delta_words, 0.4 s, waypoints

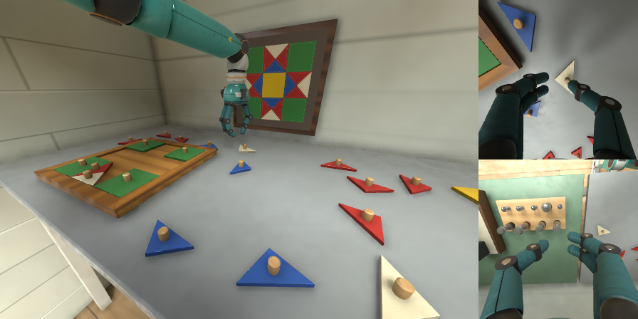R 606 -89 -86, 0 100 -1, -90 0 44, 28, tips 0 -23 145, 12 22 147, -12 22 147. L -7 135 540, 0 100 0, 81 0 58, 29, tips 0 24 145, 12 -22 147, -12 -23 147. Base. Camera 208, 0 41 91, 100 0 0

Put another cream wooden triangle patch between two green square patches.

R right 0 tipaway 0 open 1t500499500i500500500m500500500 L right 27 down 8 ccw 8 close 1t500501500i500500500m500500500 B500500500
